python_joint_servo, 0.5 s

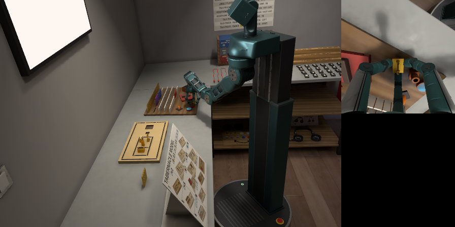R joints 85 42 67 -25 -77 -142, 82 -571 30, 0 0 -100, 57 82 -1, 27, tips 0 -22 152, 19 11 153, -19 11 152. Torso joints 605. Base. Camera 902 1112 992, -31 -82 -48, -91 41 -11
arm.servo_j([1.487, 0.732, 1.169, -0.435, -1.343, -2.480])
arm.gripper.move(0.027)
arm.move_thumb(0.000, -0.022, 0.152)
arm.move_index(0.019, 0.011, 0.153)
arm.move_middle(-0.019, 0.011, 0.152)
torso.move(0.605)
base.move(0.000, 0.000, 0.000)

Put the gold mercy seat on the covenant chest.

arm.servo_j([1.487, 0.746, 1.209, -0.430, -1.392, -2.503])
arm.gripper.move(0.012)
arm.move_thumb(0.000, -0.016, 0.150)
arm.move_index(0.012, 0.006, 0.150)
arm.move_middle(-0.012, 0.007, 0.150)
